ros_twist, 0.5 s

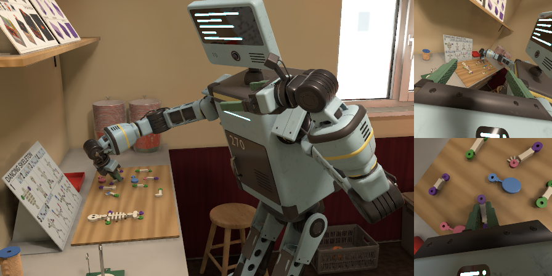R 414 -590 848, -52 -27 -81, -47 88 0, 15. L 334 336 1354, 30 -94 -16, -90 -33 27, 110. Base. Camera 868 1186 1528, -44 -86 -27, -89 46 -2

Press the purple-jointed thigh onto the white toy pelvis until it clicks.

right_twist: {linear: {x: 0.000, y: 0.028, z: 0.052}, angular: {x: 0.00, y: 0.00, z: 0.36}}
right_gripper: {position: 0.000}
left_twist: {linear: {x: 0.000, y: 0.000, z: 0.000}, angular: {x: 0.00, y: 0.00, z: 0.00}}
left_gripper: {position: 0.110}
cmd_vel: {linear: {x: 0.000, y: 0.000}, angular: {z: 0.000}}
